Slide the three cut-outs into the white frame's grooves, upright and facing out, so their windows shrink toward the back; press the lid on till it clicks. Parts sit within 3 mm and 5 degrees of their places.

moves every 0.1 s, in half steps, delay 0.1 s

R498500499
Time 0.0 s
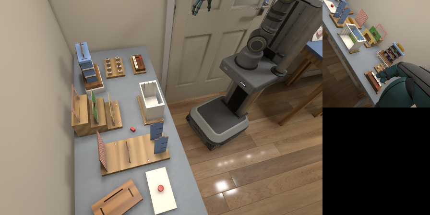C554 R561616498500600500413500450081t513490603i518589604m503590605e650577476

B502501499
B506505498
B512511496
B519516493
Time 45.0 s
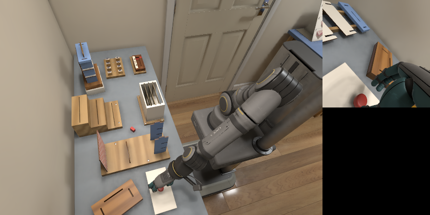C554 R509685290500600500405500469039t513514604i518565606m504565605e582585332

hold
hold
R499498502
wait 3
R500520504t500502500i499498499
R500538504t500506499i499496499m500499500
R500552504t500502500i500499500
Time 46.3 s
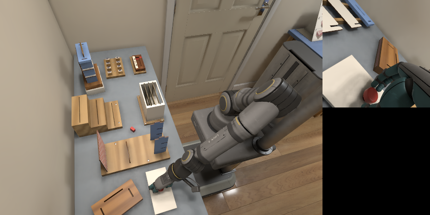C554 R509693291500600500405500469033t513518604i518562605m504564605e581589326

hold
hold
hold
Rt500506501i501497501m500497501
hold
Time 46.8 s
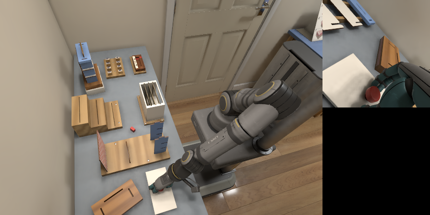C554 R509694291500600500405500469036t513515604i518563605m503563605e581590325

Rt500507501i501497501m500497501
Rt501508500i500497501m500496501
Ri500496500m500496500
Rt501505500i499495500m500495500
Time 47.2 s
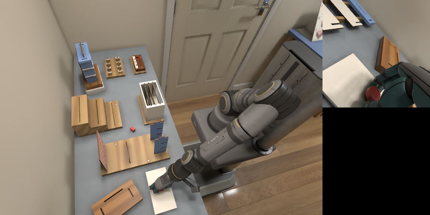C554 R509694291500600500405500469025t513522605i519560606m503560606e581590325

Ri499493499m500495499
Rt500505499i499493499m500495500
Rt500505499i499493498m501495499
Rt499505499i500493498m501495499
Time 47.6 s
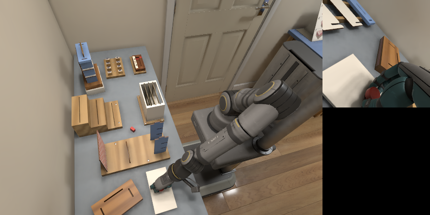C554 R509694291500600500405500469020t514524606i518556606m503556606e581590325

Rt499506499
hold
Rt499508498m500497499
hold
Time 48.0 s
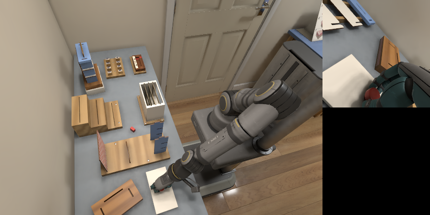C554 R509694291500600500405500469019t513523606i518555606m504554606e581590325

R497486501
R495464502
R480436507
R460412514
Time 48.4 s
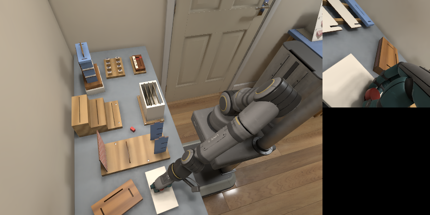C554 R509691291500600500405500469019t512523605i518555606m503555606e581589326

R435404527
R415408543
R404420560e457482558
R402432577e463488548
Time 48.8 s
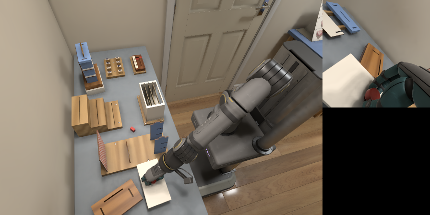C554 R498677295500600500405500469019t512523605i518555606m503555606e577583338

R410446593e471492540
R421456608e476492542
R436464621e483492541
R446468627e490492541
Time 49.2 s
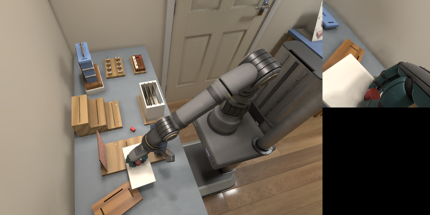C554 R484668310500600499405500470019t512523605i518555606m503555606e571581346

R455472633502500501500e494494536
R462476636e494494532
R468478638e495496524
R472478638e490500513
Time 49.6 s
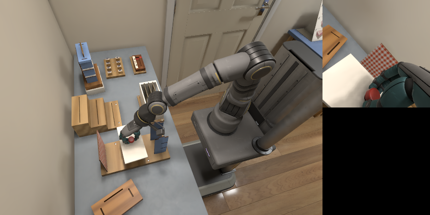C554 R477663332500600500405500470019t512523605i518555606m503555606e570580352

R477478637e487502505
R482476640e484504502
R496474637e489502506
R514472635
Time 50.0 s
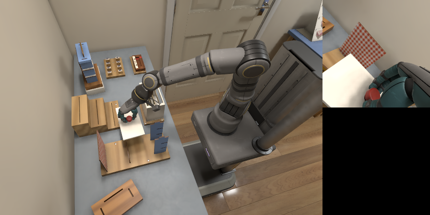C554 R474660355500600500405500470019t512523605i518555606m503555606e568580354

R535472631
R555474626500502500500
R567476622
R574476616e575494602
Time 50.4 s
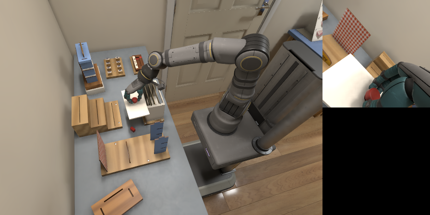C554 R479655376500600500405500470019t512523605i518555606m503555606e570579360

R572480605e577502596
R563482588e569508580
R546488562e550508553
R524492536
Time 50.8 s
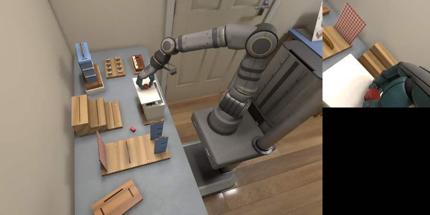C554 R491652392500600499404499470019t512523605i518555606m503555606e582578375

hold
hold
hold
hold
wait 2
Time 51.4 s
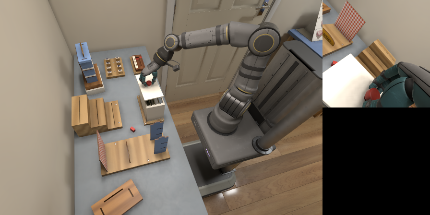C554 R493651396500600500404500470019t512523605i518555606m503555606e586579379

R499500497
hold
hold
R498500499
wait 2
R505514498501502498500
R510530496503504499500
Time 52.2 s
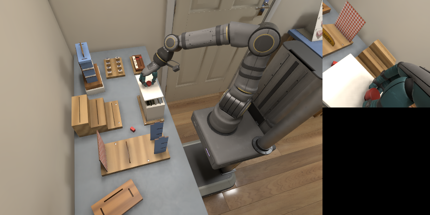C554 R493652395500600500404500470019t512523605i518555606m503555606e586579379

R515542495503508499500
R516546493503508499500
R510538496
R505528498
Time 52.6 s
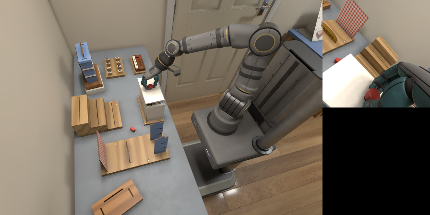C554 R495657395501600501404501474019t512523605i518555606m503555606e587579379

R500520500
R500516500
R500512500
R500510500
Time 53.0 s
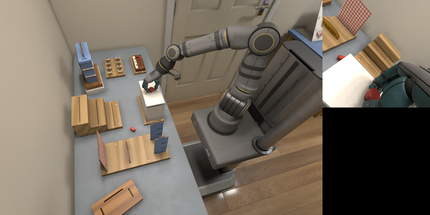C554 R496661394501600501403501475019t512523605i518555606m503555606e586579380

hold
hold
hold
hold
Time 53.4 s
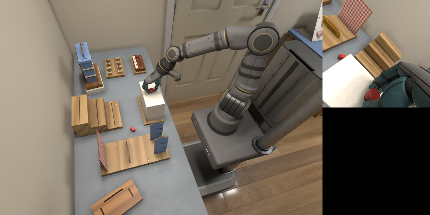C554 R496663394501600501403501475019t512523605i518555606m503555606e586579380

R498504499
R498510499e490498492
R498514499e488500493
R497518501501500498500e488500497
R499518502t500507498e490502503
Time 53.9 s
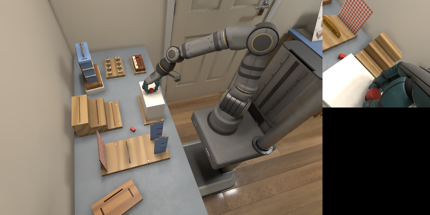C554 R496664394501600501403501475019t512523605i518554606m503554606e585579379

R500522500t500505499
R500522500
Ri500498499
Rm500499500
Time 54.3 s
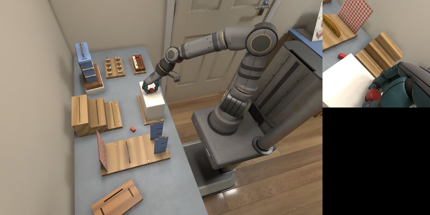C554 R496664394501600502403502475019t512521605i518553605m503553605e583579379

Ri500498500
hold
hold
R502522501i500499500
R502524501
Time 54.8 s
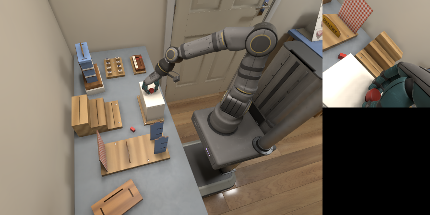C554 R496664394502600502403502475019t512521605i519552605m503553605e583579378

hold
Rt500504500
hold
hold
Re511506526
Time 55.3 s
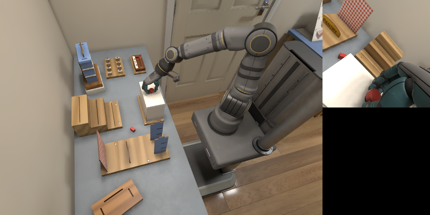C554 R496664394502600502403502475019t512521605i519552605m503552605e582579378

Re521512545
Re530520564
Re533526572
Re533530574
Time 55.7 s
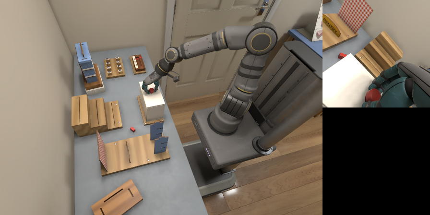C554 R496664394502600502403503475019t512521605i519552605m503552605e584580382

Re529532572
Re527534571
Re526538569
Re524544568
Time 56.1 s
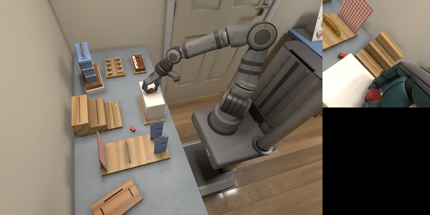C554 R496664394502600502403502475019t512521605i519552605m503553605e589584392

Re523550570
Re521556571
Re520562573
Re517570574
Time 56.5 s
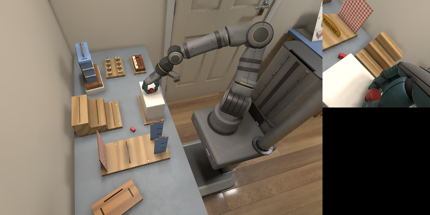C554 R496664394502600502403502475019t512521605i519552605m503553605e593591403

Re517582576
Rt500502500i500499500e513584568
R500516500t500501500
R500508500t500499500i500501500m500501500
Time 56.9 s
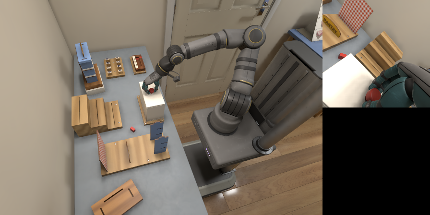C554 R496664394502600502403502475019t512522605i519553605m503553605e595603414

R500502500t500498500i500502500m500502500
R502496501t500497500i500503500m500503500
R500490500t500496500i500504500m500503500
R500480500t500494500i500508500m500508500e507504505
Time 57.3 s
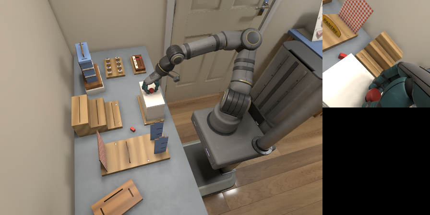C554 R496664394502600502403502475022t512520605i519554605m503555605e596606417

R500458500t501491499i500512500m500512500e507504503
R511438505i499511500
R540430514t501495499i499507500
R564432522t500498500
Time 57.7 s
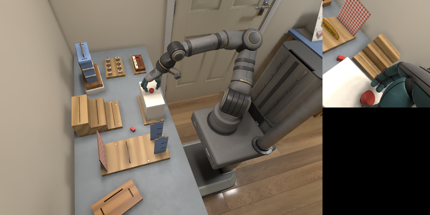C554 R497658394502600502403502475041t513512605i518565605m503565606e597607417

R578444525
R571458522e567538495
R548476515t500501500e543534500
hold
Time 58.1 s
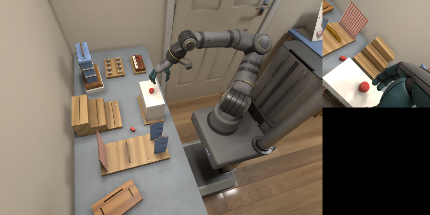C554 R508648398501600502403501475045t513510605i518568605m503568606e609611415

hold
hold
hold
hold
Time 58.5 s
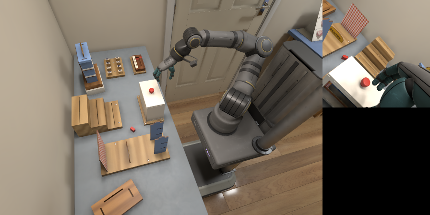C554 R511647399501600502403502475045t513511605i518568605m503568606e611614415

hold
hold
hold
hold
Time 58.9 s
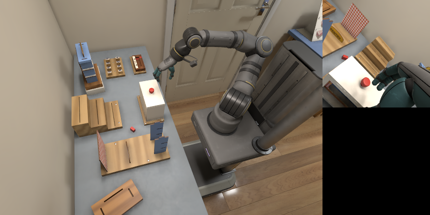C554 R511647399501600502403502475044t513511605i518568605m503568606e611614415

hold
hold
hold
hold
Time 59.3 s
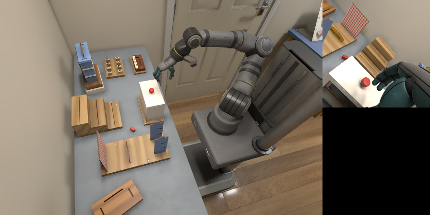C554 R511647399501600502403502475044t513511605i518568605m503568606e611614415

done
